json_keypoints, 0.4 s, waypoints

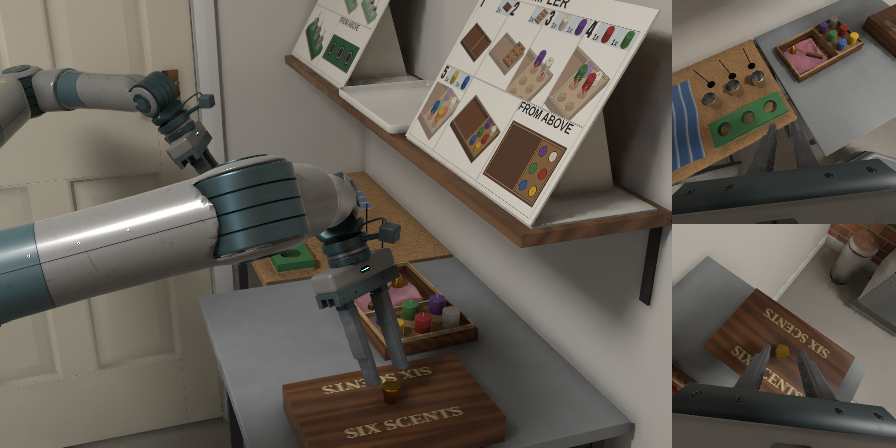R 682 -191 96, 20 -38 -91, -88 -47 1, 50. L 566 381 161, 50 -18 -85, -34 -94 1, 26. Base. Camera 324 -1124 751, 27 88 -39, 95 -30 -1
{"right": {"points": [658.8, -146.0, 204.3, 713.1, -174.6, 95.5, 651.7, -207.7, 95.9]}, "left": {"points": [506.2, 402.9, 262.7, 558.5, 359.2, 161.3, 574.0, 402.3, 161.1]}, "base": [0.0, 0.0, 0.000]}

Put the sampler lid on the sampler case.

{"right": {"points": [662.9, -152.5, 171.1, 717.4, -181.0, 62.4, 655.9, -214.2, 62.7]}, "left": {"points": [506.3, 402.7, 262.7, 558.6, 359.1, 161.3, 574.1, 402.2, 161.1]}}
